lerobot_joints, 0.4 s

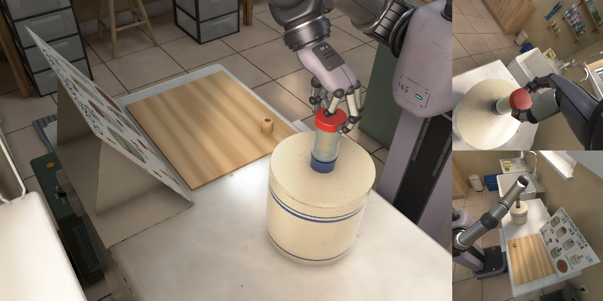R joints 126 5 74 50 -25 -81 -52, 489 119 279, 0 0 -100, -15 99 0, 40, tips 13 13 104, 20 65 105, 6 65 105, -8 36 47. Torso joints 685. Base. Camera 875 481 684, -36 -64 -68, -86 51 -2
{"j1.pos": 126.2, "j2.pos": 4.9, "j3.pos": 74.4, "j4.pos": 50.4, "j5.pos": -25.1, "j6.pos": -81.5, "j7.pos": -52.3, "grip.pos": 49, "thumb_x.pos": 12.9, "thumb_y.pos": 12.8, "thumb_z.pos": 104.5, "index_x.pos": 19.9, "index_y.pos": 65.3, "index_z.pos": 105.4, "middle_x.pos": 5.5, "middle_y.pos": 64.6, "middle_z.pos": 105.4, "ring_x.pos": -8.5, "ring_y.pos": 35.7, "ring_z.pos": 46.7, "t1.pos": 685.0, "forward.pos": 0.0, "left.pos": 0.0, "turn_left.pos": 0.0}

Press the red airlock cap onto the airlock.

{"j1.pos": 125.9, "j2.pos": 5.8, "j3.pos": 74.1, "j4.pos": 52.6, "j5.pos": -25.3, "j6.pos": -79.9, "j7.pos": -52.3, "grip.pos": 31, "thumb_x.pos": 13.8, "thumb_y.pos": 30.5, "thumb_z.pos": 101.2, "index_x.pos": 19.0, "index_y.pos": 56.5, "index_z.pos": 104.2, "middle_x.pos": 5.4, "middle_y.pos": 54.8, "middle_z.pos": 103.2, "ring_x.pos": -8.4, "ring_y.pos": 35.7, "ring_z.pos": 46.6, "t1.pos": 685.0, "forward.pos": 0.0, "left.pos": 0.0, "turn_left.pos": 0.0}
